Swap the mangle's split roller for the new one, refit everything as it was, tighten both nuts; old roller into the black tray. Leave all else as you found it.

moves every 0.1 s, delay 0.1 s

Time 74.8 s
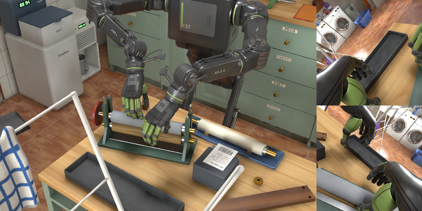C536 R488717532524597493472500404056t515512624i521582625m504582625r487582622l473585609e440658622 L499714496500600501582500557054t515488624i521419625m504419625r487418622l472416609e584667549

hold
R500499501
hold
R500499501
hold
R499499501
hold
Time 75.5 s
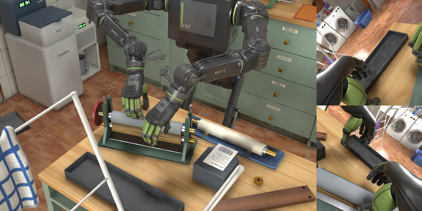C536 R488717532524597493472500404056t515512624i521582625m504582625r487582622l473585609e440658622 L499714496500600500582500557054t515488624i521419625m504419625r487418622l472416609e585667549

hold
hold
R502505502
R503511502
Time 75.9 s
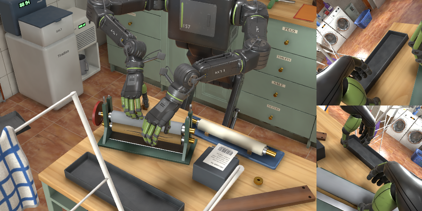C536 R488717532524597493472500404056t515512624i521582625m504582625r487582622l473585609e440658622 L499714496500600500582500557054t515488624i521419625m504419625r487418622l472416609e585667549

R503517502
R502519501
R501521502
R500520501t500507500i500494500m500494500r500494500l500494500
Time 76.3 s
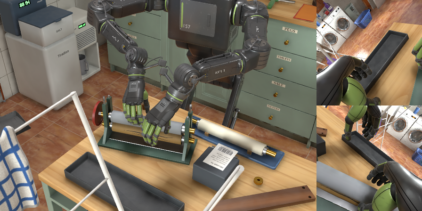C536 R489726532524597493472500404056t515512624i521582625m504582625r487582622l473585609e441663621 L499714496500600500582500557054t515488624i521419625m504419625r487418622l472416609e585667549

R500518501t500513500i500488500m500488500r500488500l500488500
R501514501i500488500m500488500r500488499l500488500
R501507501t500510500i500489500m500490500r500494499l500490500
Rt501515497i500493499m500499499l500499500
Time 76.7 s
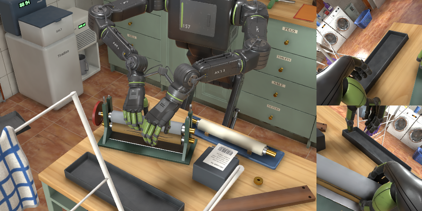C536 R489732532524597493472500404036t515521624i521572625m504571625r487571622l472574609e441667621 L499714496500600500582500557054t515488624i521419625m504419625r487418622l472416609e585667549

Rt503533488i500485495m501496497l500498500
Rt506547478i499478492m501492496l500497500
R500499501500500500500t505543480i499477492
Rt505544478i499472490m500486496r500495500
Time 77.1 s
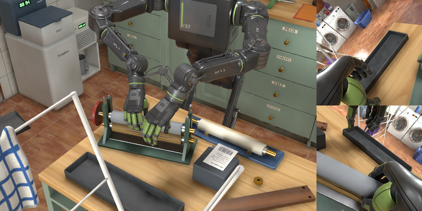C536 R489733532524597493472500404030t515527623i520571625m504570624r487571621l472574609e441667621 L499714496500600500582500557054t515488624i521419625m504419625r487418622l472416609e585667549

Ri500471490r500494500l501495500
Rr501494499
R500497500t505542480i500472491r501494498
R500492500t504541481i498474491m501488496e501494498
R500484500t504539483i498475492m500489497r500495499l500496500e501490499
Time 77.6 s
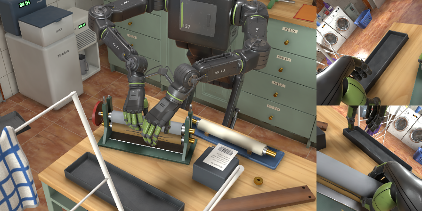C536 R489733532524597493472500404029t516526624i522571625m504569624r488568621l473573609e441667621 L499714496500600500582500557054t515488624i521419625m504419625r487418622l472416609e585667549

R501473500t503537484i499476492r500496499e499485502 L501498502
R500462501t503534486i500478493m500490497e499481502
R500458501t503532488i499479494m501492497l501497500
R500455500t502530490i499481495
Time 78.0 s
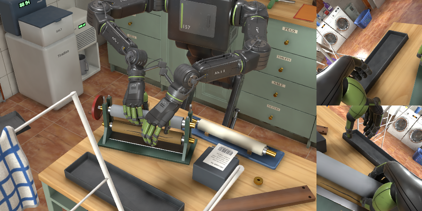C536 R489722532524597493472500404030t516525624i521571625m504569625r487568622l472573609e440660622 L499713496500600500582500557054t515488624i521419625m504419625r487418622l472416609e585667549

R500457500t502529490
R500457501m500492498l500498500
R500458503e503480501
R501457507500499500500t502533488i500480494m500492497l501498499e501478505 L500499503
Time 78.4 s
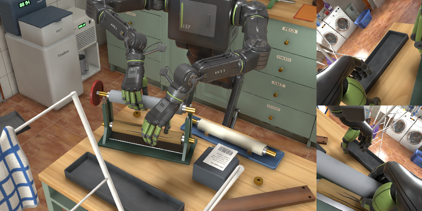C536 R489705532524597493472500404030t516525624i521571625m504569625r487568622l472573610e440652624 L499714496500600500582500557054t515488624i521419625m504419625r487418622l472416609e585667549

R501460517500498500500t502534487i500479494 L499500508500499500500
R500466530500496501500l501497500 L497502514500497501500
R499469539500495500500 L495505521502492502500
R499468544500495500500 L493508527504486503500e505499500
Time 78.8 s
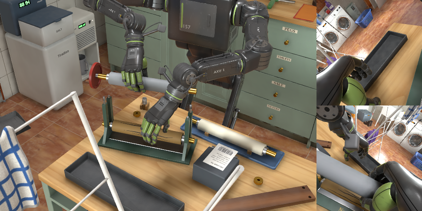C536 R489693541524597494476500403030t516525624i521571625m504569625r487568622l472573609e438646629 L498715499499600501580500560054t515488624i521419625m504419625r487418622l472416609e586668548

R499468546500494500500 L493510529504483504500
R500468546500494500500 L493509529504483505500
R500469545501494500500e489490533 L493510529504483505500
R500469545501494501500e490491534 L493509529504482506500
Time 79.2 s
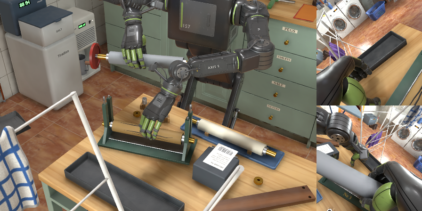C536 R488679563525597496485500401030t516525624i521571625m504569625r487568622l472573610e429641647 L494720513491599506561501579054t515488624i521419625m504419625r487418622l472416609e589668548

R500475545500494501500e490496534 L493510530504482506500
R500484544500493500500e491502532 L493509529504483506500
R500499536501492500500e491508527 L493509529503483506500
R499513527501493500500e492513521 L493509529502484505500
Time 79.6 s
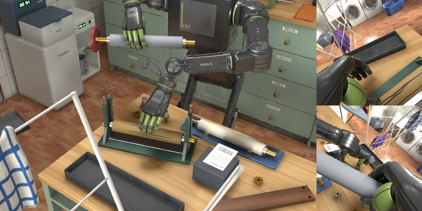C536 R487674581525597498495499400030t516525624i521571625m504569625r487568622l472573610e424642661 L490724526480598508538500592054t515488624i521419625m504419625r487418622l472416609e587671549

R500523516501494500500e493515513 L495507523501490504500
R501526509501495500500e495514507 L497505516501495502500
R502521504e497510503 L500503508
R502512502e499506500
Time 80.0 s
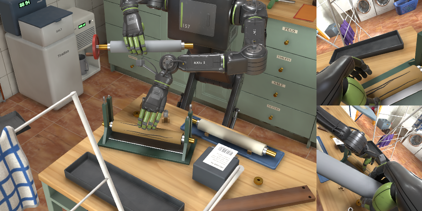C536 R487685586525597501502500400030t516525624i521571625m504569625r487568622l472573610e422648666 L488727533476597507528500596054t515488624i521419625m504419625r487418622l472416609e584674549

R502503501e499503500
Re500500499
L501498501
hold
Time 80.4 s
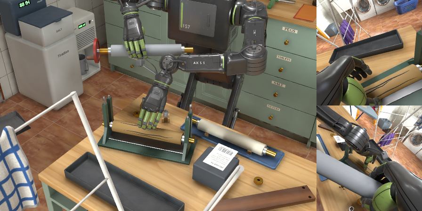C536 R487687586525597501502500400030t516525624i521571625m504569625r487568622l472573610e422649666 L488727533476597507528500596054t515488624i521419625m504419625r487418622l472416609e584674549

R501497501500500501500
Rt501533487r501495499l502497499
hold
hold
hold
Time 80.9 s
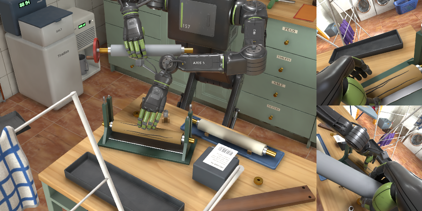C536 R487687586525597501502500400030t516525624i521571625m504569625r488567622l473572609e422649666 L488727533476597507528500596054t515488624i521419625m504419625r487418622l472416609e584674549

L501505501
L500511501
L500517501
L500519501
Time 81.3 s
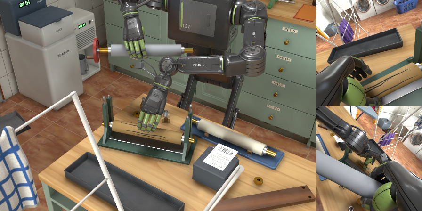C536 R487687586525597501502500400030t516525624i521571625m504569625r488567622l473572609e422649666 L487730533476597507528500596054t515488624i521419625m504419625r487418622l472416609e583675549

L501521501
L502520500t500494500i500506500m500506500r500506500l500507500e497509502
L502517500t500488500i500512500m500512500r500512500l500513500
L502513501t500488500i500512500m500512500r500512500l500513500
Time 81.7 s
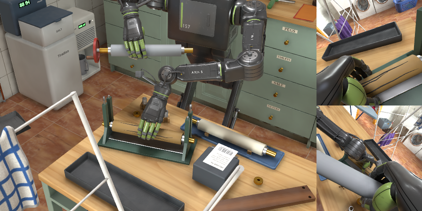C536 R487687586525597501502500400030t516525624i521571625m504569625r488567622l473572609e422649666 L487741533476597507528500596043t515483624i521424626m504424625r487424622l472423609e582680550

L501507501t500493500i500504500m500504500r500506500l500505500
Lt501482496i499508498m500502498r500502499l500501500
L502501503t504465488i499517495m500506497r500505499l500502500
Lt506453478i499525491m500511496r501507498l500504500
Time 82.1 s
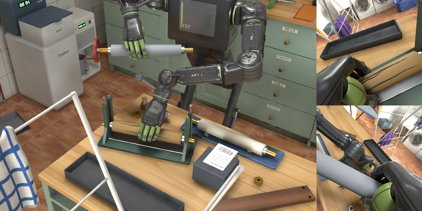C536 R487687586525597501502500400030t516525624i521571625m504569625r488567622l473572609e422649666 L487742533476597507528500596036t515478624i521427625m504428625r487429622l472426609e582682551

Lt505456479i499526491
Lt505454478i499530490m501515496
Ll500505500
hold
Rt500534487i499479493m501492498r500495498l500498500 Lt505456480i500528491m500513496r500506499
Lt504459482i500526492m500512496
Lt504461484i499524493m500511497r500505499
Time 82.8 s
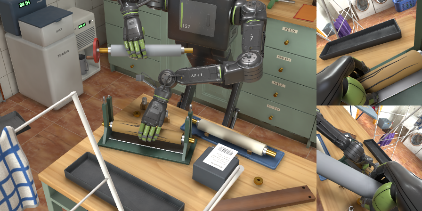C536 R487687586525597501502500400030t516525624i521571625m504569625r488567622l473572609e422649666 L487743533477597507529500596032t515476624i521429625m504430625r488430621l472427609e582682551

L501498501t503464486i498523493m501510497
Lt503465487i498522494
Lt503466488i499521494
Rt501533488i499480494l502497500 Lt503467488m500509497
L501498501r500504499
L501495501
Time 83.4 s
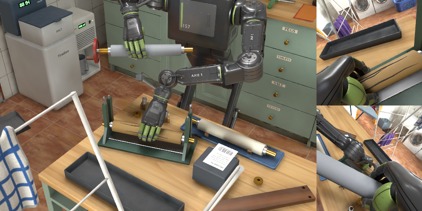C536 R487687586525597501502500400030t515525624i520571625m504569625r487567622l473573609e422649666 L487743533477597507529500596033t515477624i521428626m504430625r487430622l472427609e582682551

L501490501t503465487m500510497
L501480501
R502495501 L501469500
L502465501e500481497
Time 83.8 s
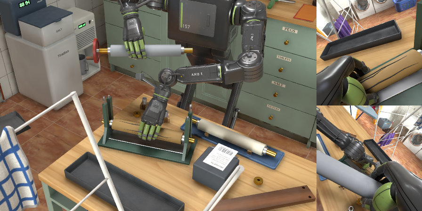C536 R487688585525597501502500400030t515525624i520571625m504569625r487567622l473572609e422649666 L487738533476597507529500596033t515477624i521428625m504429625r487429622l472426609e583679550

L502461501e500478497
L501461500e499481498
L501464500500499499500e499484499
L502465501e499482499
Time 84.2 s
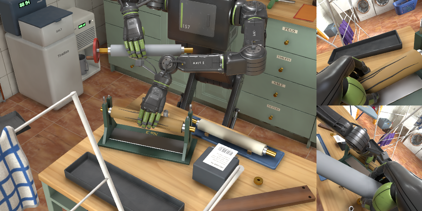C536 R487687586525597501502500400030t515525624i520571625m504569625r487567622l473572609e422649666 L487726533476597507529500596033t515477624i521428625m504430625r487429622l472427609e584673549

Re500499499 L502464501i499522494r501505499l502504500e499482500
Rm500493498r501495498l500498500 L502464501500499500500e500485500
L501463501e497481501
L502467501t503465487i499521494l501503500e498483501
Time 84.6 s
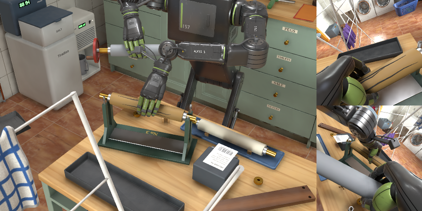C536 R487687585525597500502500400030t515525624i520571625m504569625r487567622l472572609e422648666 L487711533476597507529500596033t515477624i521429626m504430625r488429622l472426609e584666549

L502466501e499485501
L501467500t501466487m501509497e498484502
Rt501532488i501480494l502497500 L502477501e496488502
L502486502e498495501
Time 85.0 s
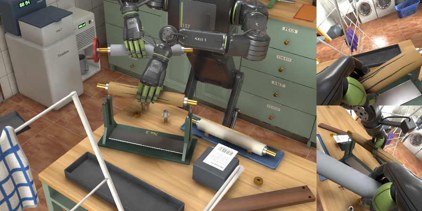C536 R487688586525597501502500400030t515525624i520571625m504569625r487567621l472572609e422649666 L487698533476597507528500596033t516477624i520428626m504430625r488430622l472427610e583658549

Le499498500
hold
Rl501498500 L502497500
hold
